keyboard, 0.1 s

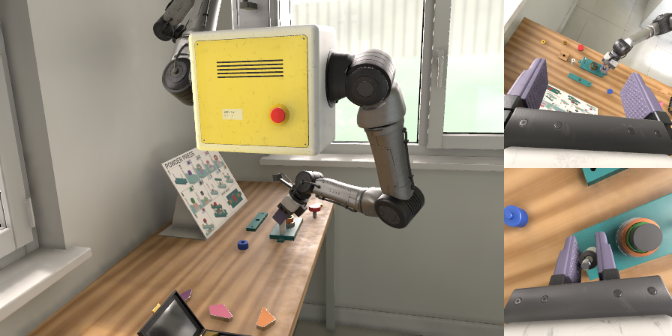R 73 547 1449, -55 78 31, 49 0 87, 21. L -143 5 1609, 82 57 2, 2 0 -100, 94. Base. Camera 620, -1 25 97, 100 4 0

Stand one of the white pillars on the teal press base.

R> z15
